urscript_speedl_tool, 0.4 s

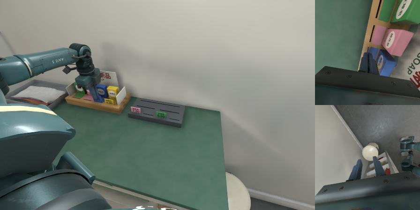R 457 301 98, 18 98 11, -60 20 -78, 32. L -299 411 559, 0 100 1, 26 -1 97, 2. Base. Head 36 40. Camera 486, 0 64 77, 100 0 0

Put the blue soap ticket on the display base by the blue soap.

speedl(in_tool([0.000, 0.000, 0.000, 0.00, 0.00, 0.00]), a=5) # right
rq_move(180) # right
speedl(in_tool([0.000, 0.000, 0.007, 0.00, 0.00, 0.00]), a=5) # left
rq_move(246) # left
set_base([0.000, 0.000, 0.000])
set_head([0.00, 0.00])
